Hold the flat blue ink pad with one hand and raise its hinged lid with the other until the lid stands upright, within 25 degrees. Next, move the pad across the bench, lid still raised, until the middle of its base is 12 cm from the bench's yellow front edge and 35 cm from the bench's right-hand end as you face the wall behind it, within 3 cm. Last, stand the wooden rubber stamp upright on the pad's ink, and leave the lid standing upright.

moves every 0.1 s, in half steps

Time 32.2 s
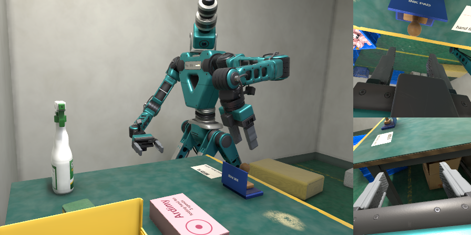C509 R475585532547521414412500452092e465552648 L555548447538590521452500588058e587489486

L498472498
hold
L500502500
hold
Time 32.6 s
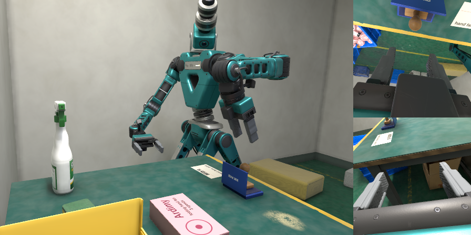C509 R475585532547521414412500452092e465552648 L555545447538590521452500588058e587489486

hold
hold
hold
hold
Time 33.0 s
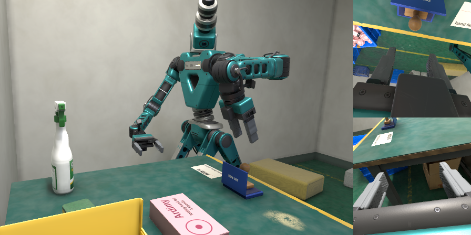C509 R475585532547521414412500452092e465552648 L555545447538590521452500588058e587489486

hold
hold
hold
